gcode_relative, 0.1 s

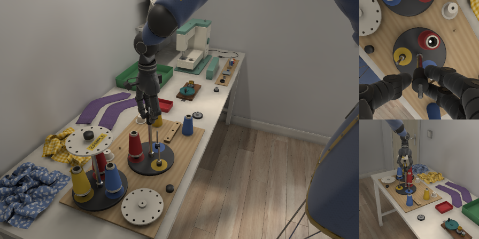R 733 128 981, 0 0 -100, 91 -40 0, 17, tips 0 -23 176, 15 17 178, -15 17 178. Base. Camera 223 684 1503, 45 -67 -58, -81 -58 4

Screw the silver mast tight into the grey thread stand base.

G91 G1 X0.0 Y0.2 Z0.5 A0.0 B0.0 C-3.4 S9.7
M100 (thumb) 0.0 5.1 -1.0
M100 (index) 0.0 -4.0 -1.8
M100 (middle) 0.0 -4.0 -1.7
